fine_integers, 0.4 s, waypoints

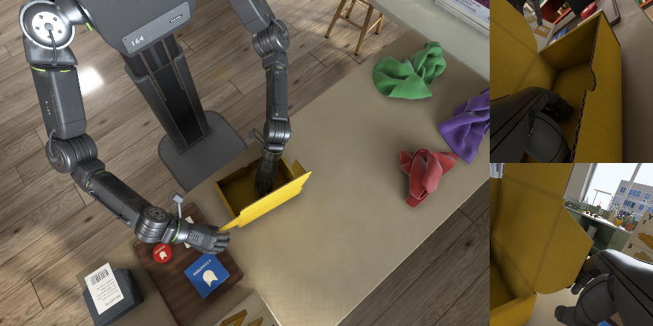R 584 -182 116, 7 47 -88, 92 31 23, 24, tips 12 21 104, 18 58 105, 3 58 105, -11 58 102, -23 60 91. L 507 31 13, 2 -1 -100, -54 84 -2, 74, tips 15 6 104, 18 -80 105, 3 -82 105, -10 -81 102, -23 -81 89. Base. Camera 758 -172 944, -33 19 -92, 61 79 -6
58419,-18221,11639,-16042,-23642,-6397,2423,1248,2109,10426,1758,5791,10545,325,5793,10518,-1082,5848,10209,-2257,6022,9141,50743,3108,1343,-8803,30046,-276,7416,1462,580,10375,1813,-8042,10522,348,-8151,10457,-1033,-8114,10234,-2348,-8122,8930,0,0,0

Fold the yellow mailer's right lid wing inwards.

55134,-16734,11498,-17388,-23285,-6367,2472,1256,2056,10468,1754,5809,10518,327,5810,10524,-1084,5857,10210,-2262,6005,9140,50405,3296,225,-8847,30096,-293,5931,1555,-356,10526,1810,-8053,10520,345,-7716,10656,-1038,-8142,10215,-2360,-8125,8921,-3,-8,-1
